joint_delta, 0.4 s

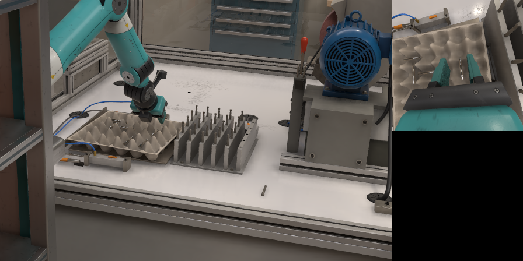R joints 20 51 105 -14 -22 163, 802 -249 83, 74 -4 -67, -6 -100 0, 38. Torso joints 744. Camera -1019 -806 756, 91 21 -35, 24 -97 5

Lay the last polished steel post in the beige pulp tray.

R521374618486511485556
